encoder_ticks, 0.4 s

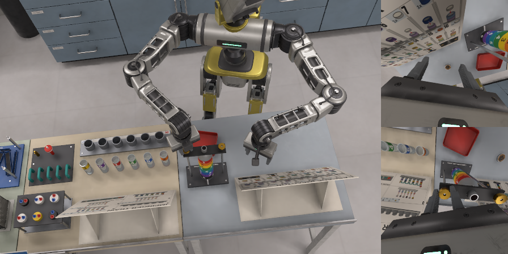R joints 97 24 -89 75 -84 95 -165, 520 -107 280, 0 1 -100, -60 80 1, 27. L joints 87 37 -82 92 88 -96 -144, 482 164 239, 0 0 -100, -32 -95 0, 74. Torso joints 453. Base. Camera 1117 150 1625, -45 -17 -88, -21 97 -8
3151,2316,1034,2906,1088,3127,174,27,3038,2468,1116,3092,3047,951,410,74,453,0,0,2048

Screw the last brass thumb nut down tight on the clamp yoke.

3155,2312,1027,2903,1086,3128,437,0,3038,2468,1116,3091,3047,951,409,74,453,0,0,2048
